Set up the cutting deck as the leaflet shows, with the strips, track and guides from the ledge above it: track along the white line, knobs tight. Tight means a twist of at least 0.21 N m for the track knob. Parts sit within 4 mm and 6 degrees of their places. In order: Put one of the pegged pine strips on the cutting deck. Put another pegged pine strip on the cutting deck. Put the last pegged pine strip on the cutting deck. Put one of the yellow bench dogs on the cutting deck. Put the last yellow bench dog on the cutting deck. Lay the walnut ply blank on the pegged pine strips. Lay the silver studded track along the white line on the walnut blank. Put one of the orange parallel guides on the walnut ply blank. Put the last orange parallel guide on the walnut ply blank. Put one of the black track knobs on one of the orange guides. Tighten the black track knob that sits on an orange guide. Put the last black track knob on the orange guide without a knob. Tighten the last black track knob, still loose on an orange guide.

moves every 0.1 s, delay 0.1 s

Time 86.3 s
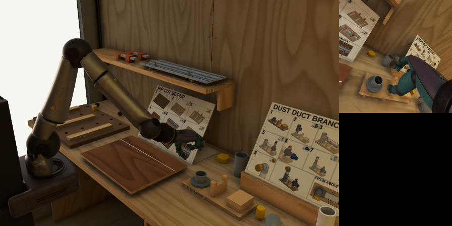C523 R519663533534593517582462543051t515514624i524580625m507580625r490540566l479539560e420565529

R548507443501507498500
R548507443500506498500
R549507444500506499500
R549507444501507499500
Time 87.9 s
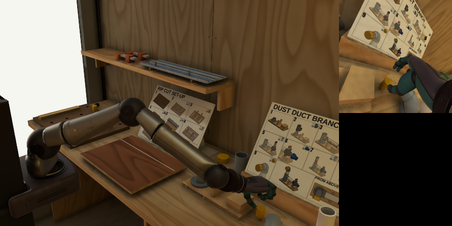C523 R574686492538592512587460528051t515514624i524580625m507580625r490540566l479539560e462610512

hold
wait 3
R498499501
R498499502
hold
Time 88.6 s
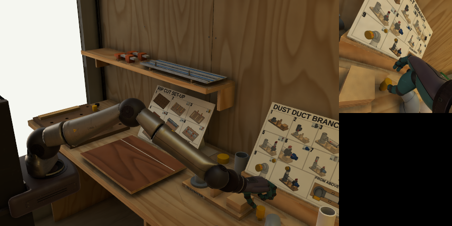C523 R574686493539591512587459528051t515514624i524580625m507580625r490540566l479539560e462610512

R499498501
hold
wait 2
R497510499t500501500m500499500
R496520499501501500500t500506499i500497500m500497499r500500499l500500499
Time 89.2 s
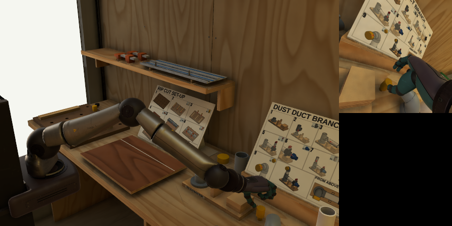C523 R574686493539591512587459528051t515514624i524580625m507580625r490540566l479539560e462610512

R496525498t500501500i500500501m499500500r500499500l501500500
R497522499t500504500i500498500m500498500r500500499l500500499
R498518499t500498500m500500501r500500501l500500501
R498515500i500499500
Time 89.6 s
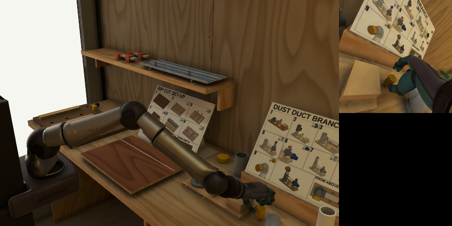C523 R574693493539591513587459527047t515517624i524579626m506578625r490540566l479539559e463613511

R498511500m500501500
hold
R499501500
Rt500505501i500494500m500495500r500500499
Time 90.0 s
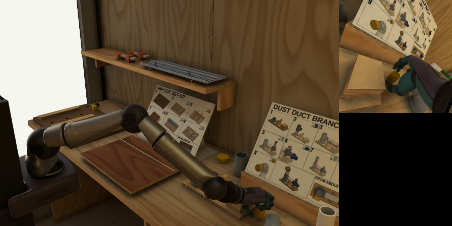C523 R574697493539591512587459527048t515515624i524578626m506578625r490540567l478539560e464616511

hold
Rt500505500i500494500m500495500
Rt500505500i500494500m500495500
Rt500505500i500494500m500495500
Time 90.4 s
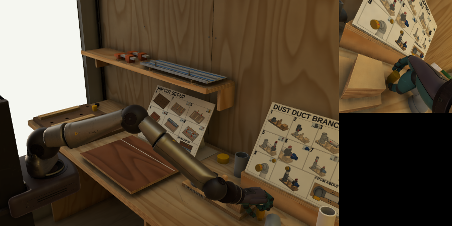C523 R574697493539591512587459527037t515520625i524572626m506573625r490540566l478539560e464616510

Ri500494500m500495500
Rt500505500i500494500m500495500
Rt500501500i500494500m500495500
Rt500502499i500498499m500499499
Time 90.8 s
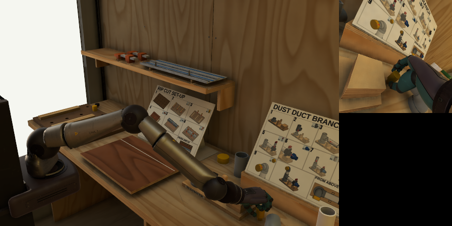C523 R574697493539591512587459527028t515524625i524566626m506568626r490540566l478539560e464616510

Rt500508498i499497499m500498499r500500499l500500499
Rt501515496i499496498m500496498r500500497l501500497
Rt501517496i499494498m500494498
Rt501515497i499493498r500500497l501501497
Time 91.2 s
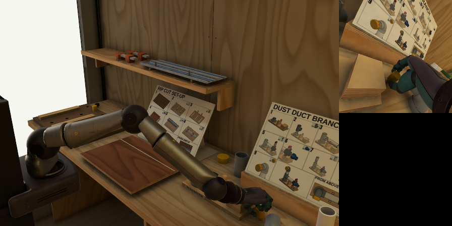C523 R574697493539591512587459527025t515526624i524565625m506567625r490540564l479539558e464616510

Ri499492498m500493498r500500497l501501497
hold
R499497500r500500497l500500498
R499487500t501515496i499493498r500500497l500500498
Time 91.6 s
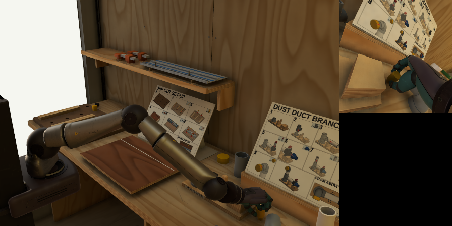C523 R574697493539591512587459527024t515526625i524564625m507566625r490540561l479540555e464616510

R498475500
R495464499r500501498l500501498
R489458497
R476454493
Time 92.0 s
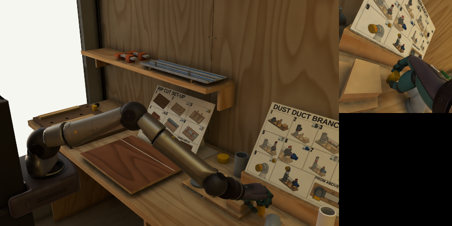C523 R574692493539591513587459527024t515526625i524564625m507566625r491540558l479540553e463612511

R463451491499499500500r499501499l500501499
R452452496500497500500
R445457506500495500500
R444468523500492500500t502515496r500501499
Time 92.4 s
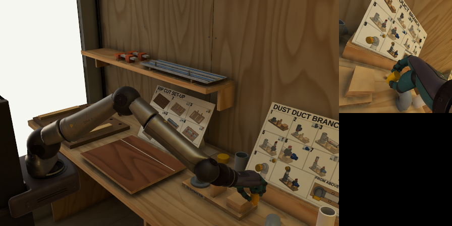C523 R565677491539591512587459527024t515526624i524564625m507566625r490541557l478541552e456598513

R445480538500490500500
R448490549500488500500
R450496555500487501500
R451498557500486501500
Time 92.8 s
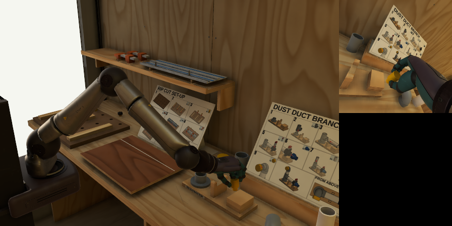C523 R548669500538591516584459535024t516526624i524564625m507566625r490542556l478542551e446584518

R452499558500485501500
R452500559500485500500
R453500560500486500500
R453500559500486500500
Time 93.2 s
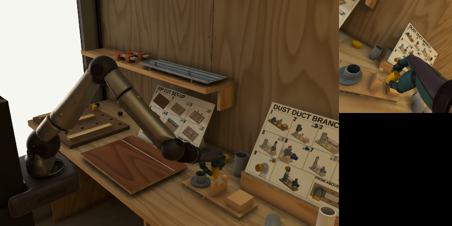C523 R533669518535591521578459547024t516526625i524564625m507566625r490542556l478542551e437576523

R453500558500486500500
R453500558500486501500
R453500558500486501500
R454500557500486501500
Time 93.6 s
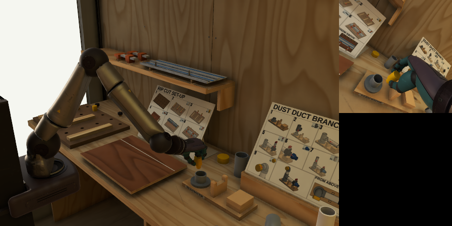C523 R519669537532591526570459558024t516526625i524564625m507566625r490542556l478542551e429570528

R454500557500486500500
R454499557500486500500
R453499557501486500500
R453499558501486500500
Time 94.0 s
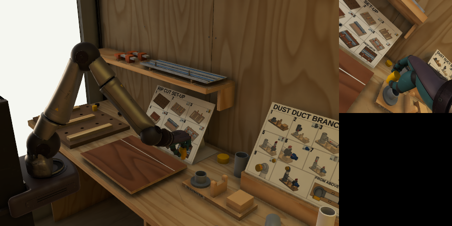C523 R505669556528591530561459568024t516526625i524564625m507566625r490542556l478542551e422566531

R454500557500486500500
R454500558500486500500
R456500554500487500500
R467499539
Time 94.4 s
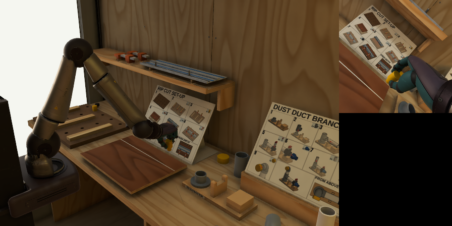C523 R491670575523591534550459577024t516526625i524564625m507566625r490542556l478542551e416564534

R481499522500495500500
R492499508
hold
hold
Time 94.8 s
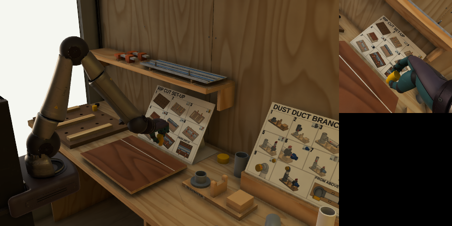C523 R483670585520591535544459580024t516526625i524564625m507566625r490542556l478542551e413563535

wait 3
R500500498
hold
R500500498
hold
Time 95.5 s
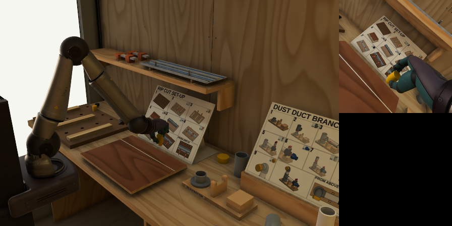C523 R483670585520591535544459580024t516526625i524564625m507566625r490542556l478542551e413563535

hold
R486499516500496500500
R472499534500491500500
R460500550500488500500
R455500556500487500500
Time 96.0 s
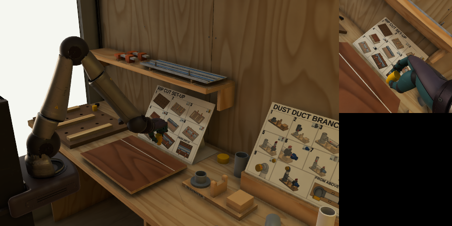C523 R479670591518591536539459582024t516526625i524564625m507566625r490542556l478542551e411562536

R454500557500487500500
R453499557501486500500
R454499557501486500500
R454500557500486500500
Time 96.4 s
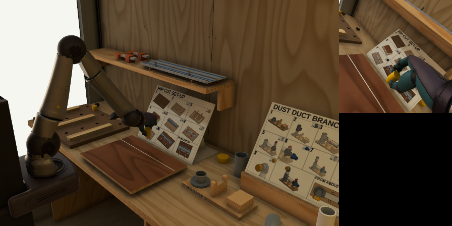C523 R466670607513591538529460587024t516526625i524564625m507566625r490542556l478542551e409562539

R454500557500486500500
R454499557500486500500
R454499557501487500500
R454499557501487500500
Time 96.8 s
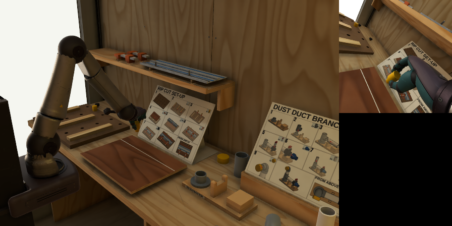C523 R450670628507592540514460591024t516526625i524564625m507566625r490542556l478542551e409564546

R454499557501487500500
R454499557500486500500e498511527
R454499557500486500500
R454500557500486500500
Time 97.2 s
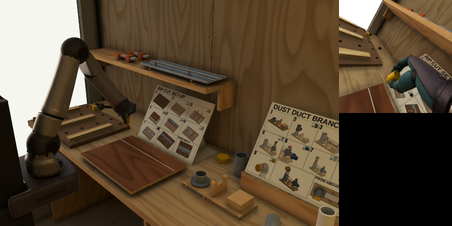C523 R438670644502591541502459591024t516526625i524564625m507566625r490542556l478542551e409566552

R455501558501487500500
R457502558501488500500
R462506558501490500500
R467509559500492500500
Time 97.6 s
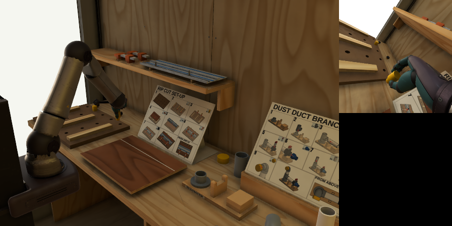C523 R424671663496592540489460591024t516526625i524564625m507566625r490542556l478542551e409572561

R473514558
R478518558501497500500
R483521557
R486523557
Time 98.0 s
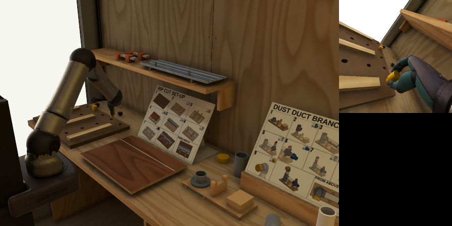C523 R415675682493592539482460590024t516526625i524564625m507566625r490542556l478542551e410581573

R487524557
R487524556
R488524556
R489523554
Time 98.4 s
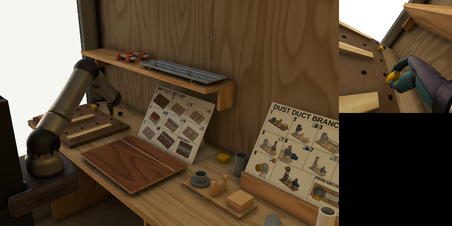C523 R410683701492592540481460590024t516526625i524564625m507566625r490542556l478542551e409595586

R492517539
R495509522500500500500
Rt500515496i499494499r500501500
hold
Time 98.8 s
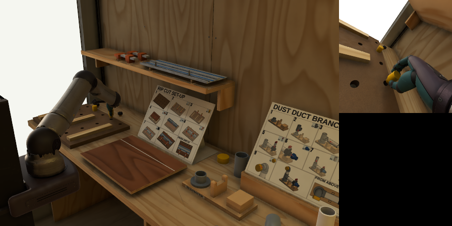C523 R408690715492592539481460590024t516526625i524564625m507566625r490542556l478542551e404608596

hold
hold
R500501498497500499500
R499503498494500498500
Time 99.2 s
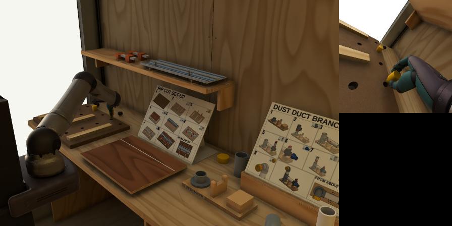C523 R407689716492592539481460590024t515526624i524564626m507566625r490543556l478542551e403609596

R498504499491500498500
R497505499490501498500
R498506499492501498500
R499506498
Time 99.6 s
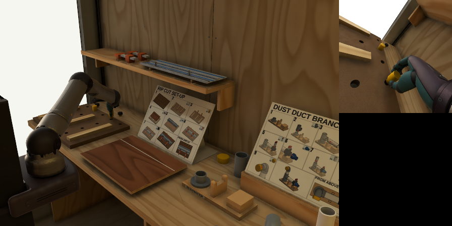C523 R407691715494595531481468593024t515526624i524564626m507566625r490543556l478542551e396611599

R500508498
R501508498
R500510499
R500509499t501511497i499495498m499495498
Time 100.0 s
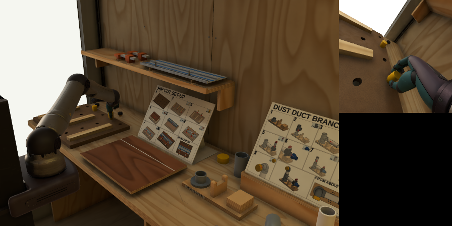C523 R407694715495596528481471594024t515526624i524564626m507566625r490543556l478542551e395613599

R500507498t500504499i500498499m500498499
Rt500499500i500501500m500501500
Rt500497500i500504500m501504500
Rt500495500i500505500m500505500
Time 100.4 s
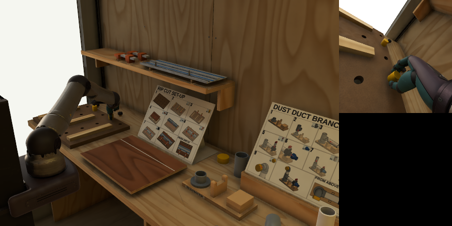C523 R407696715495596528481471594026t515525624i524564625m506567625r490543556l478542551e396614600

Rt500487500i500517500m500513500r500499502l500499501
Rt500490500i500513500m500510500r500498506l501498505
Rt500490500i500508500r500499504l500499504
Rt500492500m500501500r500499503l500499503
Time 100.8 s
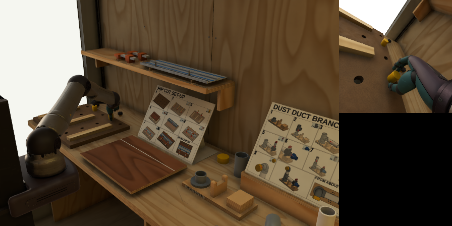C523 R407696715495596528481471594047t515517624i524580626m507579625r490541560l479540554e396614600

Rr500500502l500500502
hold
Rt500494500r500500502
Rr500500502l500500502
hold
Rr500500502
Rl501500501
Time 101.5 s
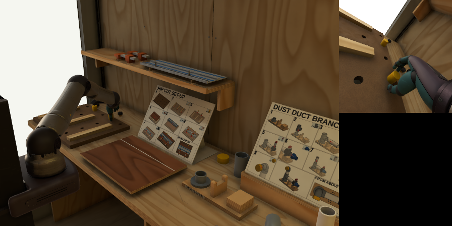C523 R407696715495596528481471594051t515514624i524579626m507579625r490541565l478540559e395614600

Rr500499501
R500499498r500499501l501499501
R500489498
R500478498t499496501
R500468497t500500501
R500464493500501501500t500496500i500507500m500507500
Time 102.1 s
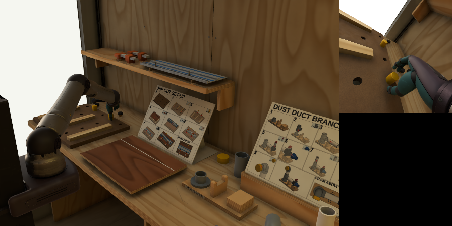C523 R407691715495596528481471594055t515510625i524579626m507579625r490540566l479539560e394611599

R503467479500507502500t500485500i500519500m500519500
R508472463499514503500t500479498i499522499m500526500e498449474
R511480449499519504500t500483498
R513486442499522504500
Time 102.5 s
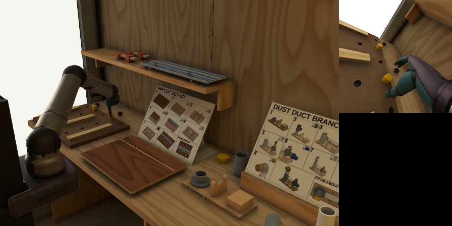C523 R408683709495596529490471595092t515494624i524600625m507601626r490540566l479539560e393602595

R511491444499520504500i500504499
R510494449498518503500i501504499
R508496454497516503500
R508497452497517503500i500501500
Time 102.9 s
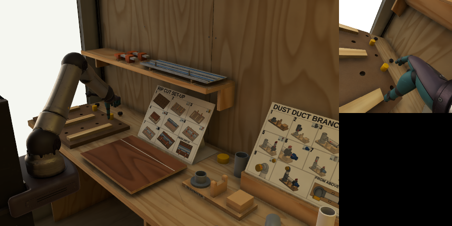C523 R412680692497596529512472595096t515488623i524605624m507606625r490540566l479539560e398586583

R509496446498520504500
R514493439498523504500
R518491436499524505500
R523491434498524505500
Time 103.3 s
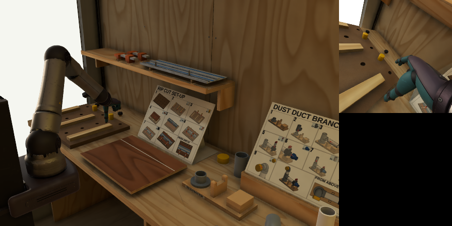C523 R415679676499596527533475591096t515488623i524606624m507606625r490540566l479539560e384578577

R526494434497523505500
R530496435495522504500
R533499436494520504500
R537501439492517504500
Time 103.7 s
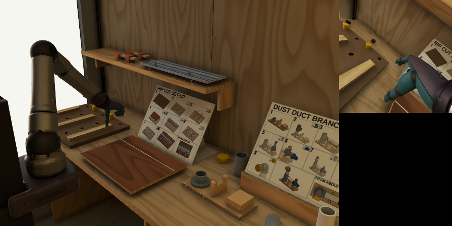C523 R423677655500597524556480581096t515488623i524606624m507606625r490540566l479539560e374571569

R541503442491514505500
R545506446490511504500
R548507449490509504500
R549508453490506503500
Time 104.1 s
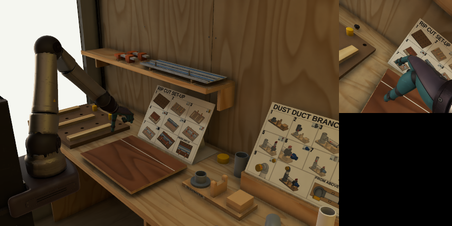C523 R436678637498599515568490572096t515488623i524606624m507606625r490540566l479539560e382566561

R550509457490505504500
R551509458490503504500e563500471
R554510458489503504500e561504471
R555511457489503504500e556508472
